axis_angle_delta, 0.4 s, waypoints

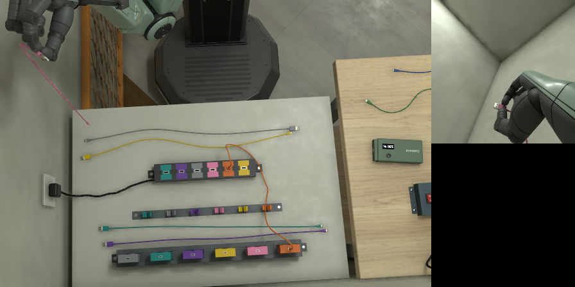R 493 -329 1534, 98 -21 5, -7 -10 99, 2, tips 24 42 129, 25 70 131, 8 54 76, -13 51 68. Base. Camera 803 -51 2269, -20 1 -98, 5 100 0

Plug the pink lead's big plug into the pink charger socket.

position: -5.3 3.1 -0.2; rotation: -0.75 0.04 0.66 12.4; gripper: 0.0; thumb: 0.1 0.6 -0.3; index: 0.1 -0.6 -0.3; middle: 0.0 0.0 0.0; ring: 0.0 0.0 0.0
base: 0.0 0.0 0.0
